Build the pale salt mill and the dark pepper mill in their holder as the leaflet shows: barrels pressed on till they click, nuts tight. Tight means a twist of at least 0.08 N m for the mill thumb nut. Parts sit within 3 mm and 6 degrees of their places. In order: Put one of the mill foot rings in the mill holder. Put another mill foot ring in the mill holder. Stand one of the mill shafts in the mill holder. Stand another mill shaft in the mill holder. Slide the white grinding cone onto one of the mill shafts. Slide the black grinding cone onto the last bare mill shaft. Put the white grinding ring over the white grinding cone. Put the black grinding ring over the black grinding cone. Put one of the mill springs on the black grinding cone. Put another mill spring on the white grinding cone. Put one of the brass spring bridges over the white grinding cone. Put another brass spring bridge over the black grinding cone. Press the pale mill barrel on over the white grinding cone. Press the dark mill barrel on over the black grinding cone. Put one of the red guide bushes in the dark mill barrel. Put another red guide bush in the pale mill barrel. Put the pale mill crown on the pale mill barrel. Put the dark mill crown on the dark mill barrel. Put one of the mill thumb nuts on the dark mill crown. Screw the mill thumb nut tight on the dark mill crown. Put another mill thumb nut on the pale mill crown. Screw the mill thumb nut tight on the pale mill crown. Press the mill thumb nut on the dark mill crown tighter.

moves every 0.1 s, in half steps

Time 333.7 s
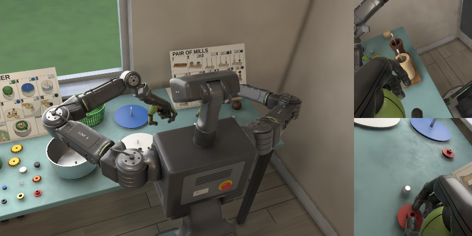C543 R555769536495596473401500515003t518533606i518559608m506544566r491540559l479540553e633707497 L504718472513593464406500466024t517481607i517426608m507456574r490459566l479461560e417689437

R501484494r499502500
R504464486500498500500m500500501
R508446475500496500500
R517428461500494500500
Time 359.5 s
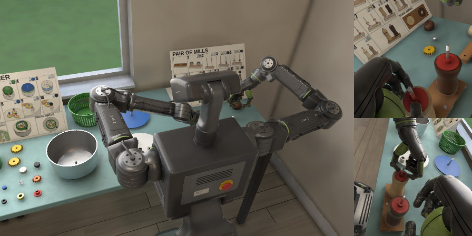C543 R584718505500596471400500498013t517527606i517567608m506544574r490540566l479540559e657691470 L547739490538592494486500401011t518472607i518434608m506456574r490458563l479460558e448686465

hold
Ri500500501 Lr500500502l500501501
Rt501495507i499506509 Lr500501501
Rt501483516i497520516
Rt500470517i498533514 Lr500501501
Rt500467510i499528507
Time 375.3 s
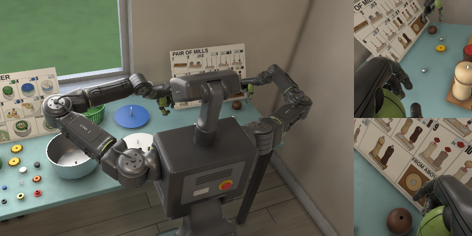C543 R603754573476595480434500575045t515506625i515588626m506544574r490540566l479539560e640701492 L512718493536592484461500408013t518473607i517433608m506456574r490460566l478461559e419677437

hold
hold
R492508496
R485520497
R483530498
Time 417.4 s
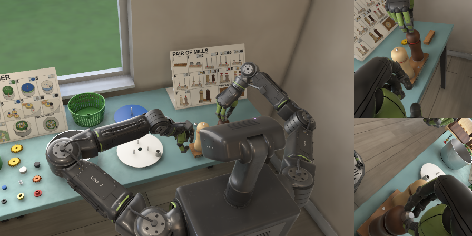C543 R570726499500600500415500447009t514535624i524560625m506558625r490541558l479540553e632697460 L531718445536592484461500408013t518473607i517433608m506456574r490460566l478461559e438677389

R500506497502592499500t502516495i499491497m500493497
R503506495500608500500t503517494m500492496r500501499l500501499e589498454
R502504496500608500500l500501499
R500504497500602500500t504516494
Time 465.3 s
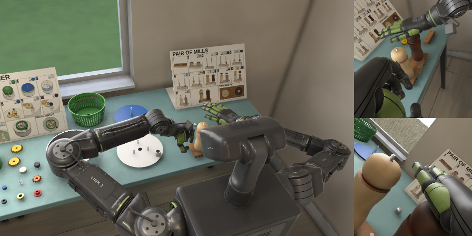C543 R562745504465588532437452561030t556604575i527643597m505653602r483644597l460623585e662711438 L531718445536592484461500408013t518473607i517433608m506456574r490460566l478461559e438677389

R500518497
R502524499500502500500
R503530500
R503534500497508500500
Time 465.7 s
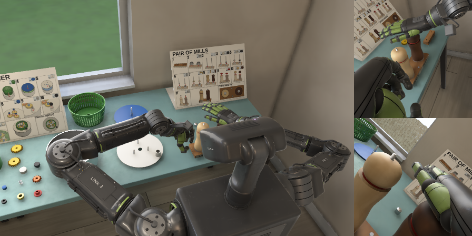C543 R562745504465588534437452560030t556604575i527643597m505653602r483644597l460623585e662712438 L531718444536592485461500408013t518473607i517433608m506456574r490460566l478461559e438677389

R504538505497522500500
R505542506498534501500
R506542508500538503500
R508544509500538503500
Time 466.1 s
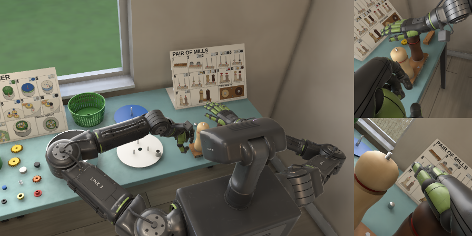C543 R563745505473588539450452572030t556604575i527643597m505653602r483644597l460623585e659718438 L531718444536592485461500408013t518473607i517433608m506456574r490460566l478461559e438678389

R508544509500540503500
R509546508500540503500
R508544507500540503500
R508544507500540503500
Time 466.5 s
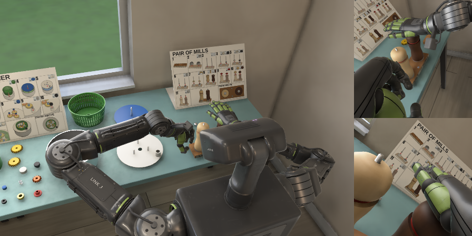C543 R565746507485588545471453583030t556604575i527643597m505653602r483644597l460623585e652726440 L531718444536592485461500408013t518473607i517433608m506456574r490460566l478461559e438678389

R508546507500538503500
R509546505501538502500
R511544504501540502500
R511544504501540502500
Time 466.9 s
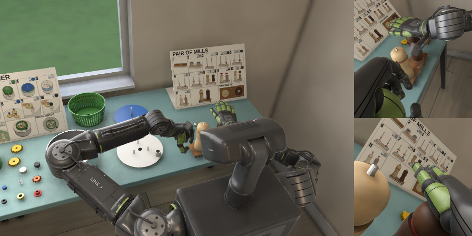C543 R568746508497588547496453588030t556604575i527643597m505653602r483644597l460623585e642734442 L531718444536592485461500408013t518473607i517433608m506456574r490460566l478461559e438678389

R511544504502538499500
R508544504502530499500
R504544502502516499500
R504544502
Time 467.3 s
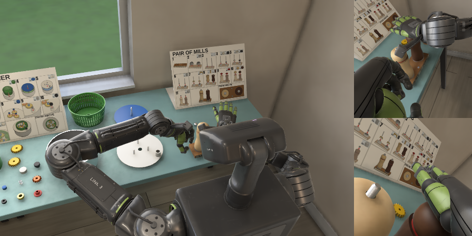C543 R569746508506589546513454588030t556604575i527643597m505653602r483644597l460623585e634737444 L531718444536592485461500408013t518473607i517433608m506456574r490460566l478461559e438677389

hold
hold
R503518503
R503530500
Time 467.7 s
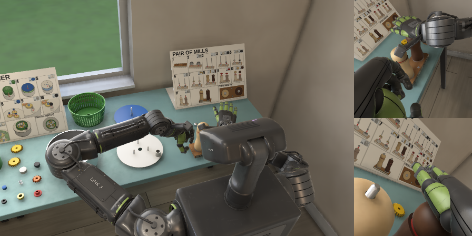C543 R569746508506589545513455588030t556604575i527643597m505653602r483644597l460623585e634737444 L531718444536592485461500408013t518473607i517433608m506456574r490460566l478461559e438678389

R501526502
R502516496504502499500
R500502497
R500486497
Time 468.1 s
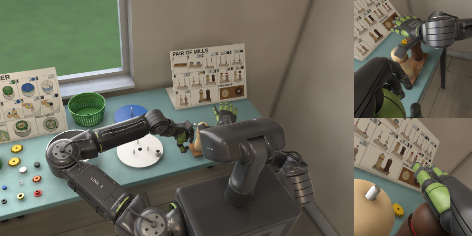C543 R569745508507589546514454588030t556604575i527643597m505653602r483644597l460623585e633738444 L531718444536592484461500408013t518473607i517433608m506456574r490460566l478461559e438678389

R500464497
R500446497
R499460496
R500484497
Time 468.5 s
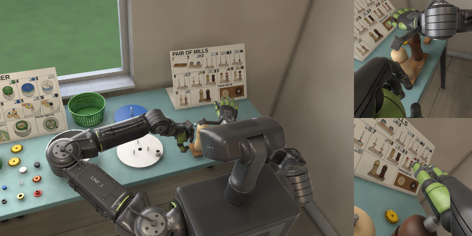C543 R569738508507588547514452587030t556604575i527643597m505653602r483644597l460623585e632736446 L531718445536592484461500408013t518473607i517433608m506456574r490460566l478461559e438677389

R502498499500500500500
R502498499
R500496497
R500480497
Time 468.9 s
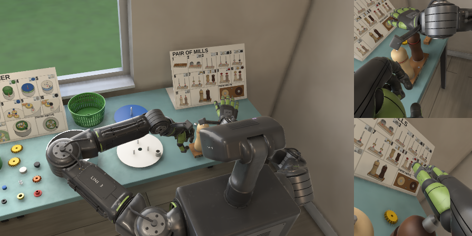C543 R569737508507588547514453587030t556604575i527643597m505653602r483644597l460623585e632736446 L531718445536592484461500408013t518473607i517433608m506456574r490460566l478461559e438677389

R500458497e495480517
R499426498e487466528
R499406498
R499414498
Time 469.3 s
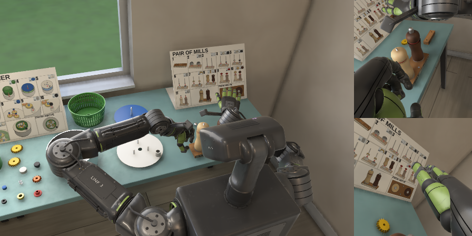C543 R569723508507588547514452587030t556604575i527643597m505653602r483644597l460623585e629729451 L531718445536592484461500408013t518473607i517433608m506456574r490460566l478461559e438677389

R500436497
R500466497
hold
R502498499
hold
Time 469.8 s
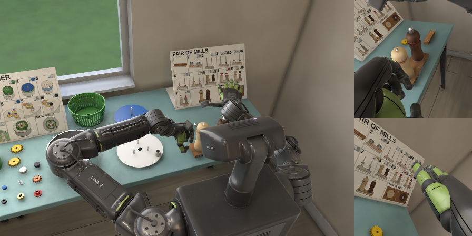C543 R569715508507588547514453587030t556604575i527643597m505653602r483644597l460623585e626726454 L531718445536592484461500408013t518473607i517433608m506456574r490460566l478461559e438677389

hold
hold
hold
R502498499
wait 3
Rt503498501i500499502m500500501
Rt518481511i499491510m500494506r500492508l500498502
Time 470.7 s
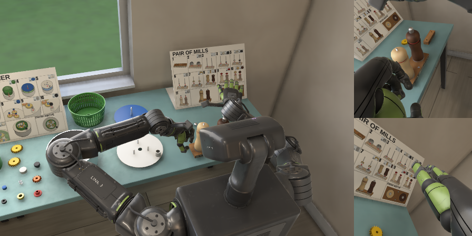C543 R569715508507588547514453587030t556603575i527643597m505653602r483644597l460623585e627726454 L531718445536592484461500408013t518473607i517433608m506456574r490460566l478461559e438677389

Rt521453530i498479520m501479517r502453523l502481514
Rt500424544i497470523m502465521r505410506l511438515
Rt458408541i498471518m502464517r507408467l517420486
Rt441426523m501475508r506441450l514439463
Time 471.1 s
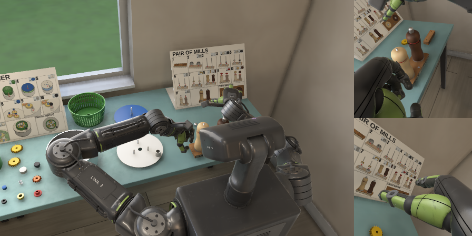C543 R569715508507588547514453587069t564533618i524614621m506621623r487558607l468564600e627726454 L531718445536592484461500408013t518473607i517433608m506456574r490460566l478461559e438677389

Rt457457505m500486502r503482463l510474460
Rt481480497l505497481
Rt491492497m500497500r500500494l502500494
R496498501500496500500t493512500i500489500m500487500l501501498 L491498495t500501500i500499500
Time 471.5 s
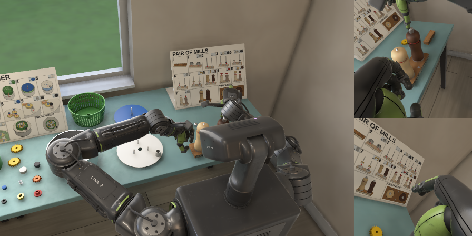C543 R569715508507588547514453587096t521490624i524604625m506607625r490540570l478538561e627726454 L531718445536592484461500408013t518473607i517433608m506456574r490460566l478461559e438677389

R491498508497490500500t495516501 L474498487
R482500519493480501500t498515501i500489500m500487500l500500499 L450498479
R474502531488470502500t500512500i500490499m500487500 L421498469
R468514536486460501500t500512500i500488500m500488500 L404498464
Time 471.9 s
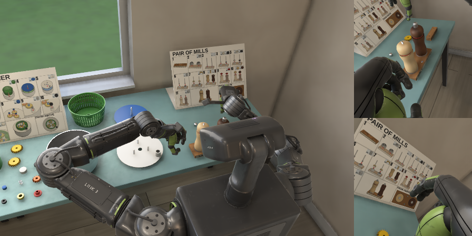C543 R566716512500591543501457591070t515506625i524590625m506591625r490540566l479539560e627725454 L520718441536592485461500408014t518474607i517432608m506456574r490460566l478461559e432680379

R465528539483450498500t500512500i500488500m500488500 L400498462
R469544538482446497500t500511500i500487500m500488500 L415500465e472514417
R474556534482444497500t500509500i500488500m500488500 L440500477
R478564533483444495500t500501500i500497500m500496500 L466498486
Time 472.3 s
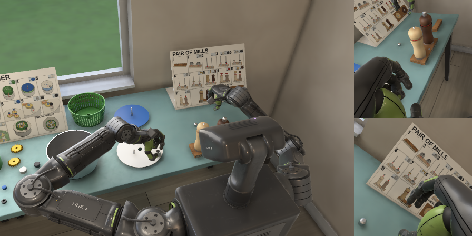C543 R558725520489596527465471589040t515520625i524574625m506576625r490540566l479539560e630725453 L502718434536592485461501408014t518474607i517432608m506456574r490460566l478461559e426684361

R477570532484444493500t500504499i500498500m500498500r500500499 L488498494
R475572530482444491500t500503500i500497500m500496500 L499498498
R474570529484444490500
R474568529488446489500t500501500i500499500m500499500
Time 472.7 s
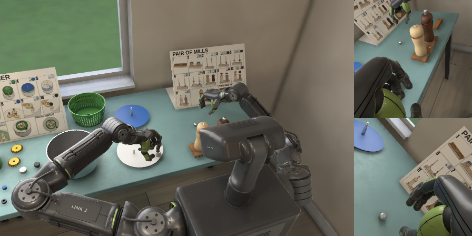C543 R552741526489599510429485569032t515523624i524570625m506571625r490540566l479539559e625724456 L500718433536592485461500408014t518474607i517432608m506456574r490460566l478461559e425684360

R474568529490446488500t501509498i499495499m500496499r500501499l500500499
R476566524491452486500t500504499i500498500m500498500r500501500l501500500
R479556519494460487500t500509498i500495499m500495499r500501498l500500498
R486542511497472490500t499496501i500502501m500501501r500500501l500500501
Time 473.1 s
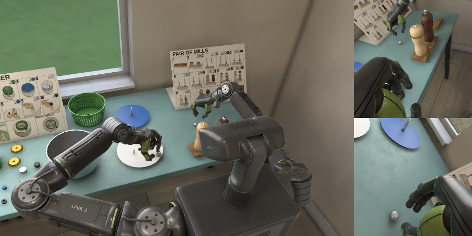C543 R547755532497600500409497541023t515529623i524567625m506568625r490541565l479539559e609719460 L500718433536592485461500408014t518474607i517432608m506456574r490460566l478461559e425684360

R493526503499482496500
R500512500502492499500
R504504499502498499500
R502500499
